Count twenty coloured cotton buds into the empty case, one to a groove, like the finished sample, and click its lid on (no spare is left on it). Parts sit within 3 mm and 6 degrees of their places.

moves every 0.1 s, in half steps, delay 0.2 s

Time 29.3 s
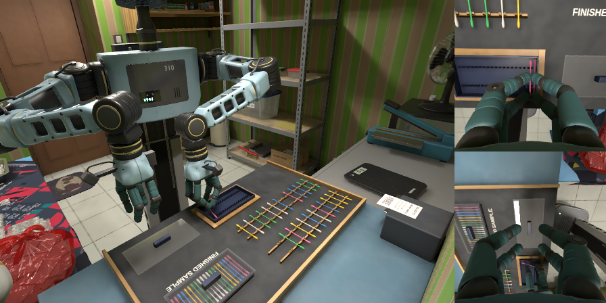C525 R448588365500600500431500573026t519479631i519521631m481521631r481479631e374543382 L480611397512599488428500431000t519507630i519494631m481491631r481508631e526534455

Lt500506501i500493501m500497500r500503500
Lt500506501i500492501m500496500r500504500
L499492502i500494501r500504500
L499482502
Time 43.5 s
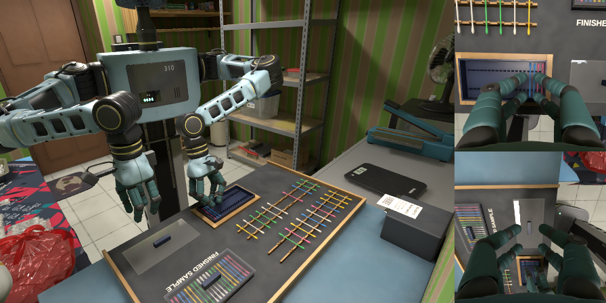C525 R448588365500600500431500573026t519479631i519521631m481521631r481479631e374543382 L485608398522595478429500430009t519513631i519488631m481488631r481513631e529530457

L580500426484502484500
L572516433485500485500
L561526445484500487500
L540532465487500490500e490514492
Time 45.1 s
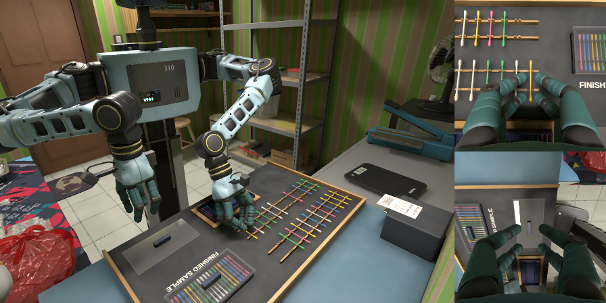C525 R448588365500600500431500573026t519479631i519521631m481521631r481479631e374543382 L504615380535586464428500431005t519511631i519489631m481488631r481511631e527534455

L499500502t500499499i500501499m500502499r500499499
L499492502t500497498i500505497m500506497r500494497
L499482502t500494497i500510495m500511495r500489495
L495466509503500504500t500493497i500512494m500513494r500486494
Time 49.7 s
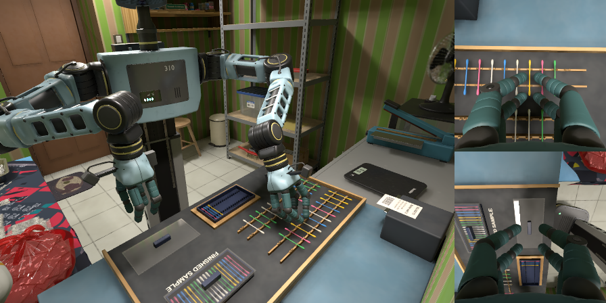C525 R448588365500600500431500573026t519479631i519521631m481521631r481479631e374543382 L540611380534587465428500431008t519513631i519488631m481487631r481512631e539533468

hold
hold
hold
hold
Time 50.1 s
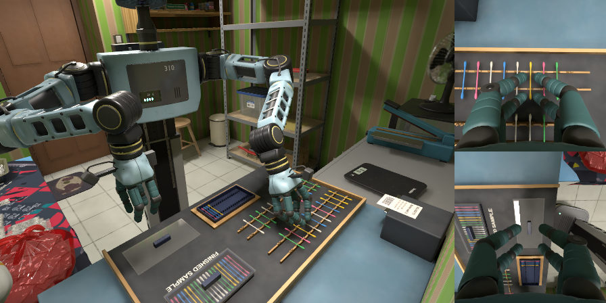C525 R448588365500600500431500573026t519479631i519521631m481521631r481479631e374543382 L540612379535587464428500431008t519513631i519488631m481487631r481512631e539534468

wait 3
L498510503
L498520503
L498524503
L499516502498500499500t500495500i500505500m500504500r500496500
hold
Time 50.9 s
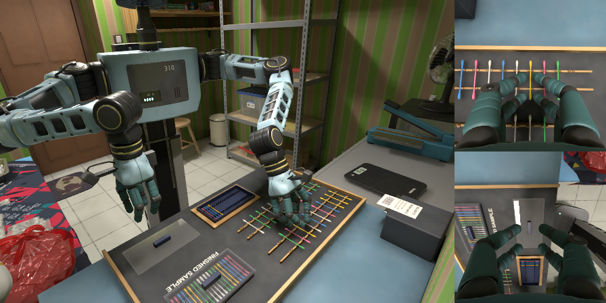C525 R448588365500600500431500573026t519479631i519521631m481521631r481479631e374543382 L540614380535587464428500431008t519513631i519488631m481487631r481512631e539535467

L499500502t500495500i500505500m500504500r500496500
Lt500495500i500505500m500505500r500496500
Li500504500m500505500r500496500
L499492502m500503500r500501500
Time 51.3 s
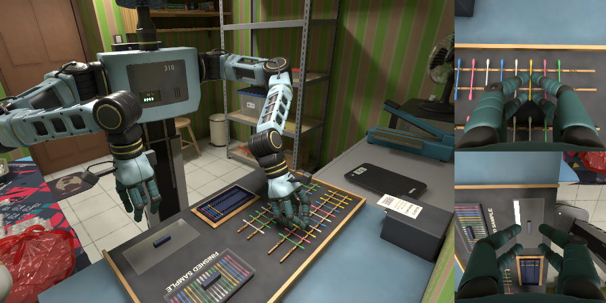C525 R448588365500600500431500573026t519479631i519521631m481521631r481479631e374543382 L540615380535586464428500431000t519507631i519492631m481490631r481509631e538535467

L497482501t500497498i500506497m500505498r500496498
L490468506501500503500r500495498
L477458512503500504500t500495498i500507497m500506498r500493498
L450456525506500506500m500506498r500493498
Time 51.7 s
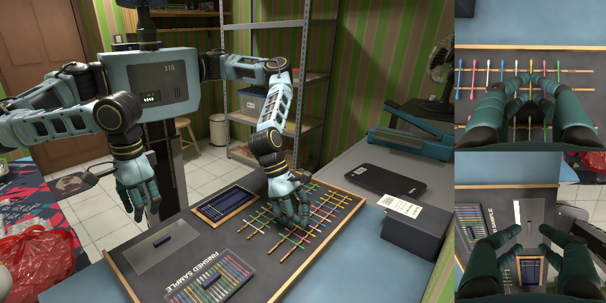C525 R448588365500600500431500573026t519479631i519521631m481521631r481479631e374543382 L540613379535587464428500431000t519506631i519494631m481492631r481509631e539534468

L423460535508502507500
L405468543510500508500e496472495
L398476546510500508500t500496498
L396484547510500508500
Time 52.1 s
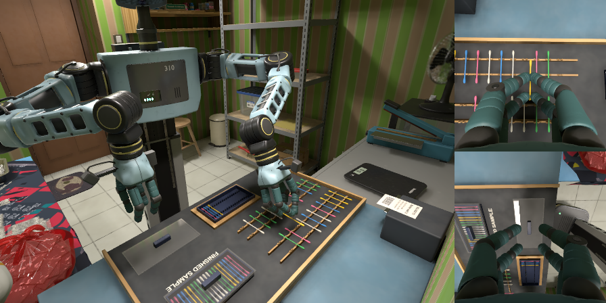C525 R448588365500600500431500573026t519479631i519521631m481521631r481479631e374543382 L529606384531589467427500431000t519505631i519493632m481491632r481508631e540530469

L393490548510500510500t500497498i500506497
L392494550510500510500
L392498550510500510500
L392504550510500508500
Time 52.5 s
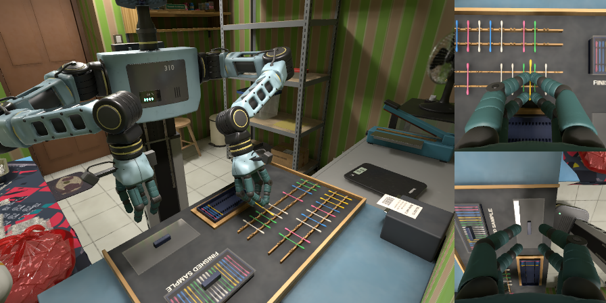C525 R448588365500600500431500573026t519479631i519521631m481521631r481479631e374543382 L511604392527592471428500431000t519506631i519494631m481491632r481508631e538527467

L393508548510500508500
L402514544510500508500i500505498
L416516540509500509500t500497499
L440518529
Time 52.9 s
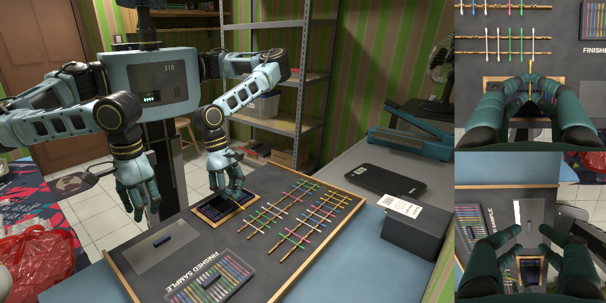C525 R448588365500600500431500573026t519479631i519521631m481521631r481479631e374543382 L493605400523594476428500431000t519506631i519494631m481491632r481508631e534528462

L461518520504500505500
L481512510i500504498
L493506505t500498499
hold
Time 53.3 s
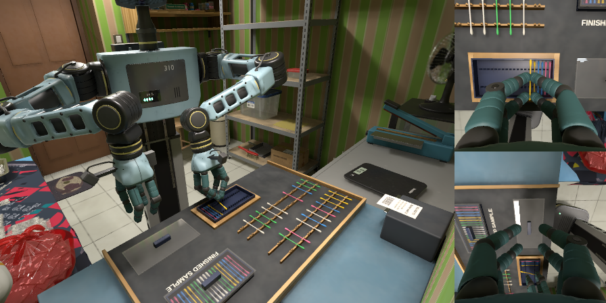C525 R448588365500600500431500573026t519479631i519521631m481521631r481479631e374543382 L485608403520596479428500431000t519506631i519494631m481491632r481508631e531530459

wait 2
Li500504498
L501502503
L501514503
L502528501499498502500
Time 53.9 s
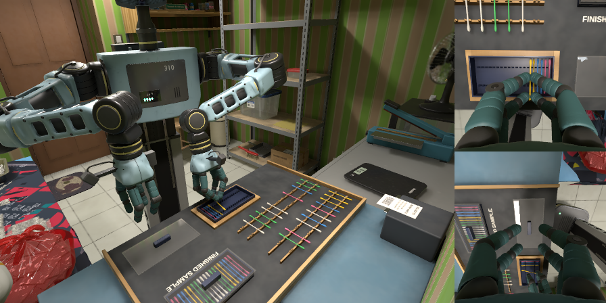C525 R448588365500600500431500573026t519479631i519521631m481521631r481479631e374543382 L485608404520596479428500431000t519506631i519493631m481491632r481508631e531531459

L502530501
L502526501
Lt500501499i500501499m500503498r500497498
L500504500500500500500t500506500i500495500m500499499r500501499
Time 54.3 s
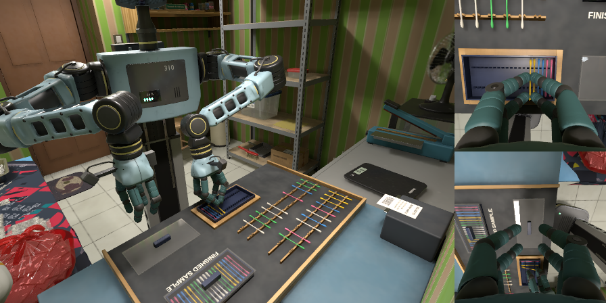C525 R448588365500600500431500573026t519479631i519521631m481521631r481479631e374543382 L485613403520596479428500430000t519506631i519493631m481491632r481508631e531533459

Lt500509500i500491500m500496499r500504499
L501496503t500507500i500492500m500496500r500504500
L501488503i500495500r500504500e499486497
L503476502t500501500i500499500m500499500r500502500e502482501
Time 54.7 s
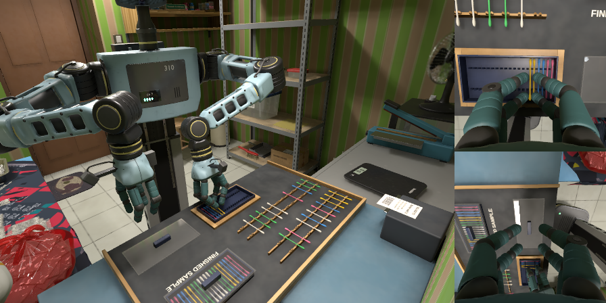C525 R448588365500600500431500573026t519479631i519521631m481521631r481479631e374543382 L485613403520596479428500430011t519514631i519487631m481489631r481511631e531533459

L514464496497500496500t500499500r500501500
L530460487494500494500
L557464472490500490500i500501500
L582474459486500488500t500499500
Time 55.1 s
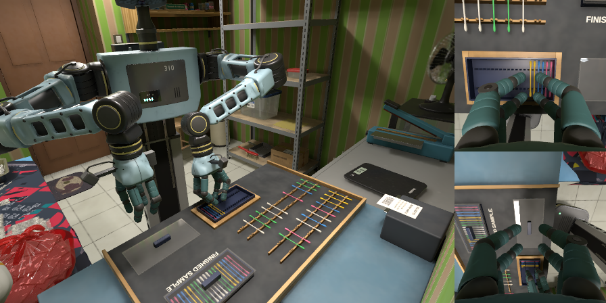C525 R448588365500600500431500573026t519479631i519521631m481521631r481479631e374543382 L486609403520596479428500430012t519514631i519486631m481488631r481513631e531531459

L598488452485500485500
L603500450484500484500t500499500i500501500
L594514454485502485500
L581526462484502487500
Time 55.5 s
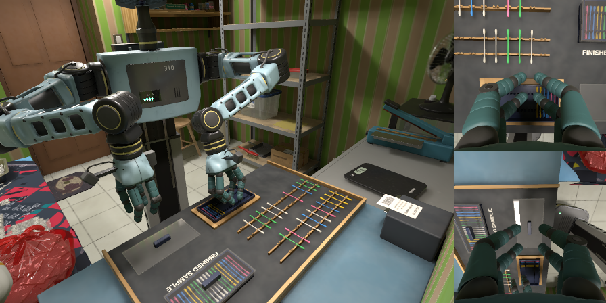C525 R448588365500600500431500573026t519479631i519521631m481521631r481479631e374543382 L502606394528592471428500430010t519513631i519487631m481488631r481513631e535528463

L555532476488502489500
L532530488
L511520497496500495500
hold
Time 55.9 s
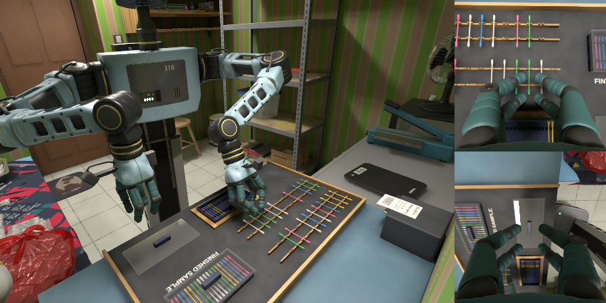C525 R448588365500600500431500573026t519479631i519521631m481521631r481479631e374543382 L513610389534587465427500431009t519513631i519487631m481488631r481513631e536531464

hold
hold
L501512503
L501522503498500499500
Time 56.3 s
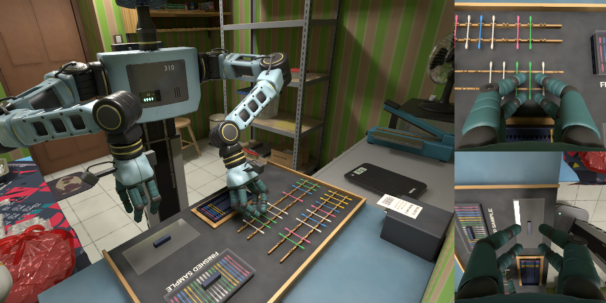C525 R448588365500600500431500573026t519479631i519521631m481521631r481479631e374543382 L513611388534587464428500431009t519513631i519487631m481488631r481513631e536531464

L500524504
L500516504t500496500i500504500m500504500r500496500
hold
L501502503t500496500i500504500r500496500
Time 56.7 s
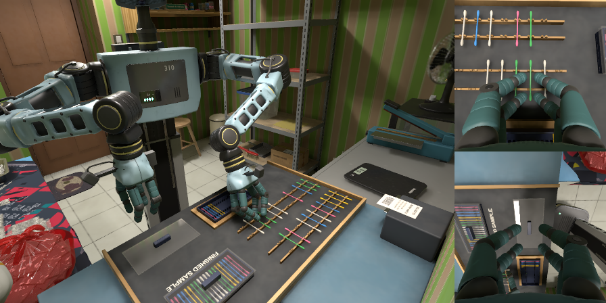C525 R448588365500600500431500573026t519479631i519521631m481521631r481479631e374543382 L514615389535586464428500431009t519513631i519487631m481488631r481513631e536533464

Lt500496500i500504500m500505500r500496500
L500500500t500496500i500504500m500505500r500501500
L499492502t500496500i500504500m500505500r500501500
L499482502t500499500i500502499m500503499r500496499
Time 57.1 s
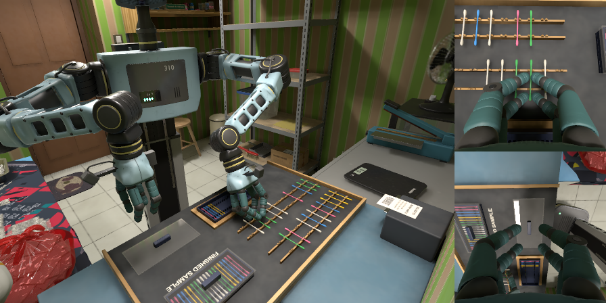C525 R448588365500600500431500573026t519479631i519521631m481521631r481479631e374543382 L513615389535586463427500431000t519508631i519492631m481491631r481510631e536533464

L493466505503500504500t500496497i500507496m500507496r500490496
L482454513506500506500t500499499i500504498m500503498r500493498
L456450530510500510500t500499499e498468499
L429452545514500512500m500504498
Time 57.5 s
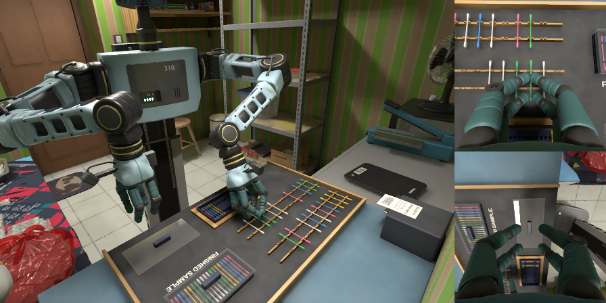C525 R448588365500600500431500573026t519479631i519521631m481521631r481479631e374543382 L512610389533587465427500431000t519506630i519494630m481492631r481509631e536531465

L409466557515500515500
L400482561516500516500
L405500559516500513500
L415514553514500512500
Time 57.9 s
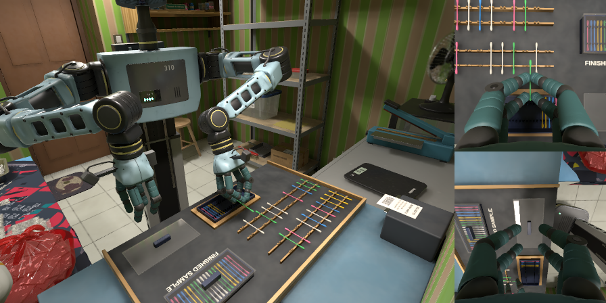C525 R448588365500600500431500573026t519479631i519521631m481521631r481479631e374543382 L499604397527592471428499431000t519507631i519493630m481492631r481509631e536527464

L439522539510498510500
L463524525509498509500
L483516514
hold
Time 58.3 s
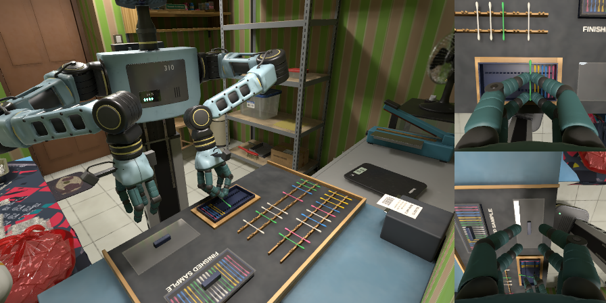C525 R448588365500600500431500573026t519479631i519521631m481521631r481479631e374543382 L487607404521595478428500431000t519507631i519493630m481492631r481509631e533529461

L498502503
hold
hold
L502502501
L502514501500502500500
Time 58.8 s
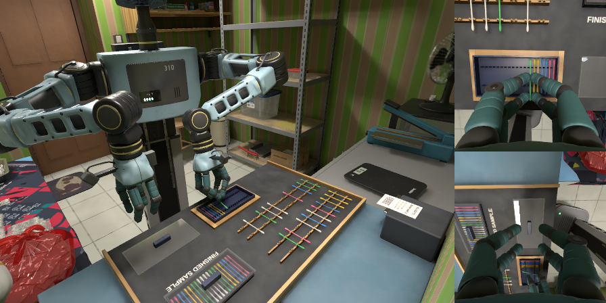C525 R448588365500600500431500573026t519479631i519521631m481521631r481479631e374543382 L486608405520596479428500430000t519507631i519493630m481492631r481509631e533530461

L502526501501504498500
L500530500
L500524500500502500500
Lt500500499i500501499m500502499r500497499
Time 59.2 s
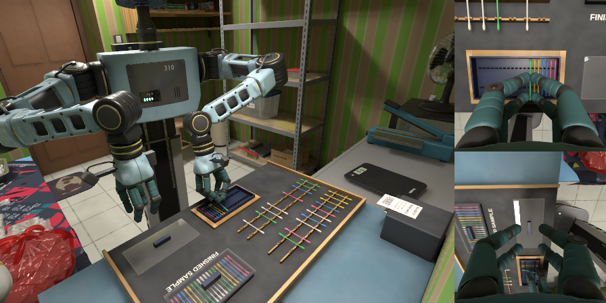C525 R448588365500600500431500573026t519479631i519521631m481521631r481479631e374543382 L487612405520596479427500432000t519507631i519493630m481492631r481509631e532532460

Lt500503500i500497500m500498500r500501500
Lt500505501i500494501m500496500r500503500
L501496503t500505501m500496500r500504500
L501488503
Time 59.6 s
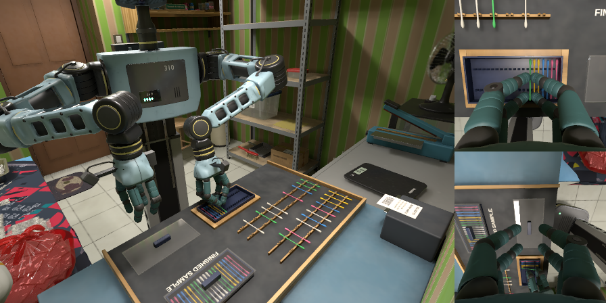C525 R448588365500600500431500573026t519479631i519521631m481521631r481479631e374543382 L487613405520596479427500432002t519509631i519491631m481490631r481510631e532533460

L503476502i500498500m500497500
L515466497497500496500m500499500
L534460489494500494500
L563464478490500490500
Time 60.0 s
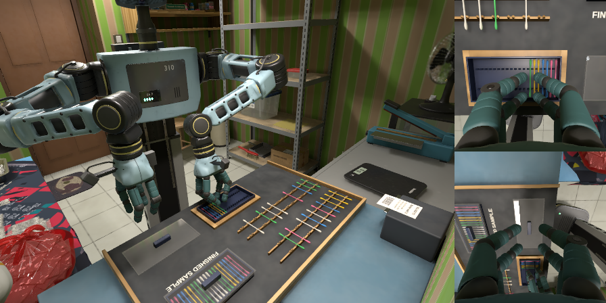C525 R448588365500600500431500573026t519479631i519521631m481521631r481479631e374543382 L487610404520596479427500432009t519513631i519488631m481487631r481513631e533531461

L591472468486500488500
L610486463485498485500
L615500461484498484500
L605516464485498485500e520504525
